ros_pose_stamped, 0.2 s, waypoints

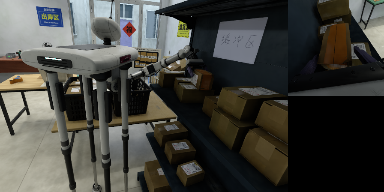R 266 -616 669, -68 -45 -57, -56 83 1, 110. Base. Camera -750 -552 901, 88 27 -39, 31 -95 5
pose: {position: {x: 0.2661, y: -0.6155, z: 0.6694}, orientation: {x: 0.260, y: -0.848, z: 0.132, w: 0.442}}
gripper: {position: 0.1095}
base: {forward: 0.0000, left: 0.0000, turn_left: 0.000}

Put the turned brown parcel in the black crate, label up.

pose: {position: {x: 0.2631, y: -0.6184, z: 0.6614}, orientation: {x: 0.260, y: -0.848, z: 0.132, w: 0.442}}
